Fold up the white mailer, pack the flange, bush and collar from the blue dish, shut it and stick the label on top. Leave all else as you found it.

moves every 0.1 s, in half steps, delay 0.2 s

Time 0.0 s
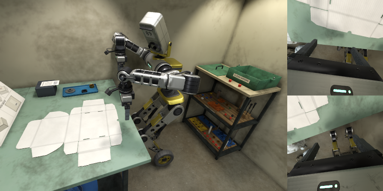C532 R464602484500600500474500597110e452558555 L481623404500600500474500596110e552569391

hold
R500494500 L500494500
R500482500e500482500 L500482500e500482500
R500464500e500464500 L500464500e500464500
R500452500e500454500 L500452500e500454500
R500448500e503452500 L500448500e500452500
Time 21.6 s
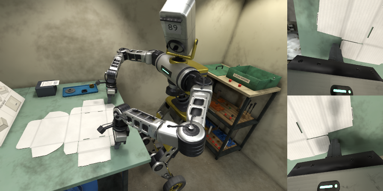C532 R447650462487599497472499596000e463583535 L474650369487599495471501596000e539586329

R502498494 L502498507
R507496498499498502500 L515496507502498501500
R516494500499496502500 L529494509502494501500
R526494501500492500500 L548494515502492501500
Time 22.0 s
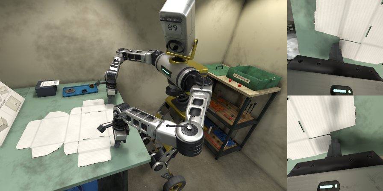C532 R447650462486599496471500596000e462583534 L475650370487599496471500596000e539586329

R530496502498490499500 L561498518501490498500
R526498501498490499500 L554500517501490498500
R518498500498492499500 L539498513
R511492499 L522492508502496501500
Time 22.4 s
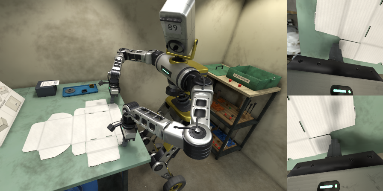C532 R453649462487599495465500594000e463583536 L486649373487599495464500593000e545586326

R507484495 L508484507
R504472493 L499472507
R505462488 L495462512
R507456480 L493456520e479480506
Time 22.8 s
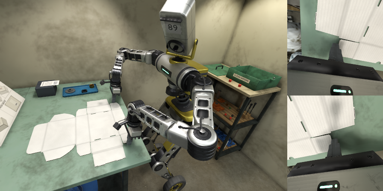C532 R454647462487599495464500593000e463582536 L489646374487599494463500593000e547585326

R512454471 L488454529e468474509
R516456461e483476464 L484456539e458478514
R519462453e477482453 L481462547e455488519
R522474445e476486448 L478474555
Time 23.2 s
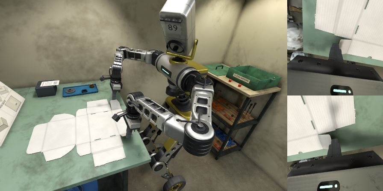C532 R456637457487599495464500593000e461578531 L487637379487599494463500593000e541580327

R523486440497500500500 L476486558503500500500
R524496439489500498500 L473496561512500505500
R524510439478500492500 L476510561522500508500
R523530443472500489500 L479530558528500511500
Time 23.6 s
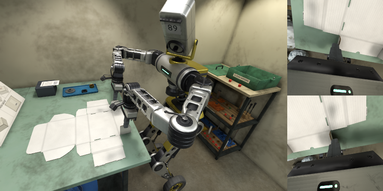C532 R461634445488599492464503593000e457577520 L482633391486599498463497593000e531581333

R520546449471500488500 L481546552529500512500
R517560462469500487500 L486560538531500513500
R511560475469500489500 L491560526529500512500
R505538488481500494500 L495540512518500507500
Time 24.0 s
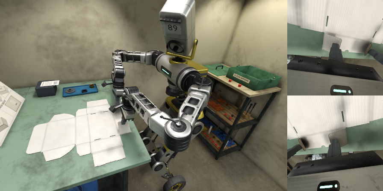C532 R465643434497596472465525590000e457586521 L478642402478596519464474590000e532589333

R501508496 L499508504
R500462494498500499500 L497462503502500501500e495474496
R492428491 L489428501e487462499
R460436492 L464434477e491464498
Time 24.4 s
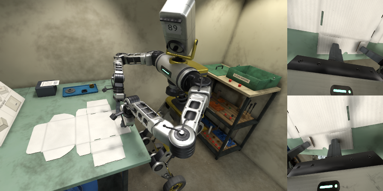C532 R466644432499593463466534588000e459588524 L477644404475593526465466587000e535591332

R425466495 L441466452
R403490498502500501500 L429490436498500499500
R401500504503500505500 L430500431494500500500
R403506514506500511500e497492492 L438506422487500502500
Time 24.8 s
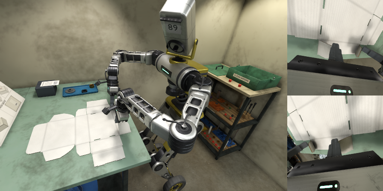C532 R452635431499593464466534588000e458584523 L466635395475593526465466587000e533586332

R402510524511502515500e497490492 L446512416480498504500
R404514531516502519500e497490492 L453514414478498504500
R409516535516502522500e496494489 L455516411475498505500
R409516535517504523500e496494489 L457516410472496505500
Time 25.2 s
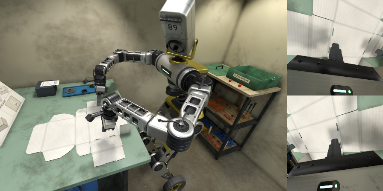C532 R432637435490595471464524590000e457582521 L454637378473595515465476591000e531585333

R408516536517504523500e496496486 L460514409471496506500
R408514536517502523500e496494486 L460516409472498505500
R416514536516502522500 L461514416475498505500
R446508522509502514500 L475508449483498504500
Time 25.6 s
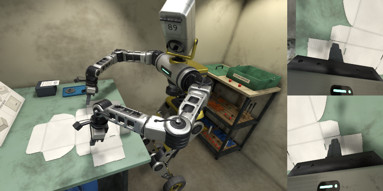C532 R412641443474595483463506593000e456581518 L445640359469595495464494593000e529584334

L492500482
hold
L500500500
hold
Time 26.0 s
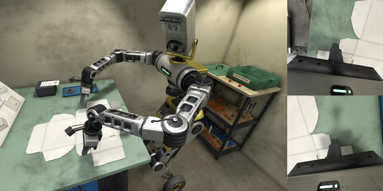C532 R405641446468594487463500593000e456581516 L442641352468594488463500593000e528584335

hold
R498522499 L499524502
R497544497 L496544502
R498546496 L496544502
R500528494 L496526505
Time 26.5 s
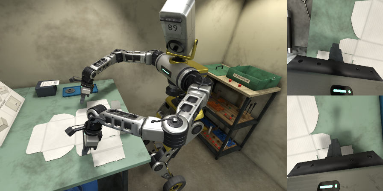C532 R405645446468594488464500593000e456583516 L442645352468594488463500593000e527586336

R504512493 L498512506
R504504490 L495504509
R504502490 L496502510
R505502488 L496502510
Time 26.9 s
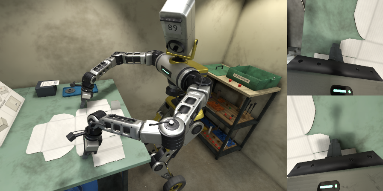C532 R405650445468594488464500593000e456585514 L441649353468594487463500593000e526588337

hold
R501500496 L499500504
R500490497 L497490503
R501478496 L499480504
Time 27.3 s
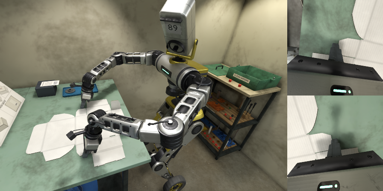C532 R406650444468594488464500593000e455585513 L441649354468594487463500593000e525588337

R504466493 L496466507e496476499
R505460488 L495460512e494476500
R507456480 L492454522
R512452471 L489454531
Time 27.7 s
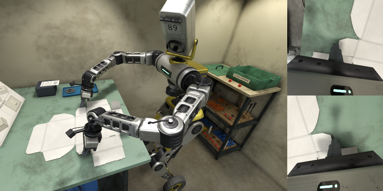C532 R406645443468594488464499593000e455583513 L440645355468594487463500593000e525585337

R516456461 L484456539
R517464453 L481464547
R522474445 L478474555
R524484439497500500500e495486454 L477486560503500500500
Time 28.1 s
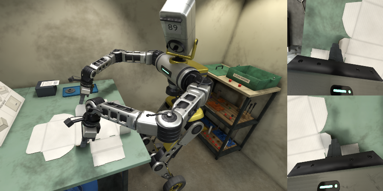C532 R408635437468594488464500593000e454579509 L438635361468594487463500593000e521581340

R524500436488500495500 L476502561511500502500
R524516439479500490500 L476516561522500508500
R522538445472500489500 L477538557528500511500e496530507
R519554450471500488500 L481556550531500511500
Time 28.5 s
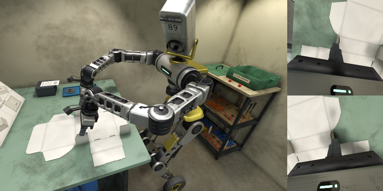C532 R413633424470594483464506593000e454579501 L433632374466594492463494593000e515582345

R512568465469500487500 L487568536531500511500
R508568475472500486500 L490568523529500509500
R506538487482500493500 L495538512518500507500
R502506494 L499506504
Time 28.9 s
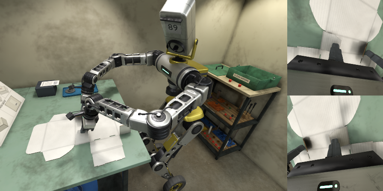C532 R417644414478590462465529589000e455590503 L429644383458590513465471589000e517592345

R503458497 L499462504
R511422496503500500536e493456502 L503426505
R540432506514500502500 L528418501
R570470513527498502540 L559434496
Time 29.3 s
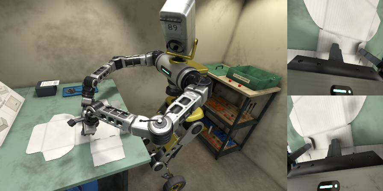C532 R418641413480588458466534588000e455587503 L429641385456588517465466587000e518590344

R575504512533498502536 L579452492e552472452
R564520508531498503540 L589460492
R554530505532500506536 L595474500500502494500
R547528501529500506500 L597484510496502489500
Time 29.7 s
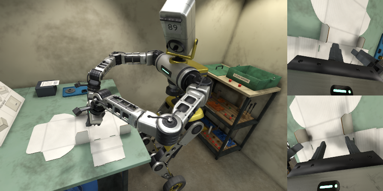C532 R431636415479594475464517592086e454581499 L442628384456588517465466587000e528584334

R527518500519500503500 L595492519493502486500
L595498524492504485500
L597502529492504485500
R501500498 L596504530490502484500e512484492
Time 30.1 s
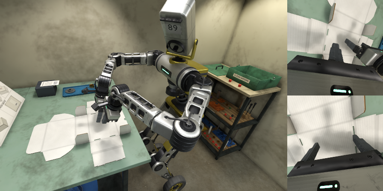C532 R439640415475596491464500593109e454581492 L462625386462591515464471589000e536582330

L596504530492502482500
L593508530492504482500
L584526525493502486500
L570542521495502490500
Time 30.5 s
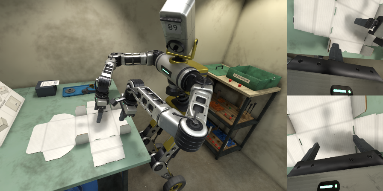C532 R439640415476597491464500593109e454581492 L482625393473596509464481591000e538580328

L541534511
L515514505500500497500
hold
hold
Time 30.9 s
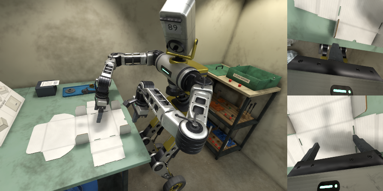C532 R439640415476597491464500593109e454581492 L494631396478597507464486592000e539582328

R502530501 L496528499
R503558500e503524497 L494556498
R501560498e504526493 L497570497
R498540499e503518497 L497564497
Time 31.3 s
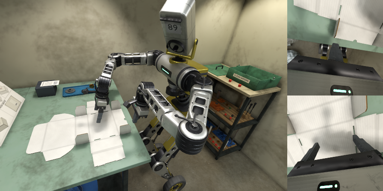C532 R439645415476597491464500593109e455584492 L494635396479597507463486592000e539585329

R500524500 L498540499
hold
L493490496
L487476494500500497500
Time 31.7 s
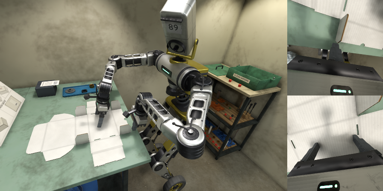C532 R439649415475596490464500593109e455585491 L493646396478597507464486592000e540590329

L479466490502502494500
L472462489504502493500
L458460482504500490500e482468503
L442462476504502490500e474470509
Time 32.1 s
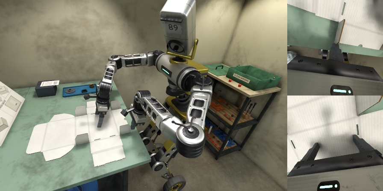C532 R439649415475596490464500593108e455585491 L491641395481598508464486592000e539586329

L430472471505502488500
L421486469505502488500
L417508465505500488500
L421530463505500488500
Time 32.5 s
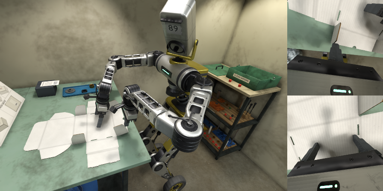C532 R439649415474596490465500594108e455585491 L480632390490599511464486592000e533582331

L451538474
L485530490
L499492502
L490456502498500499500
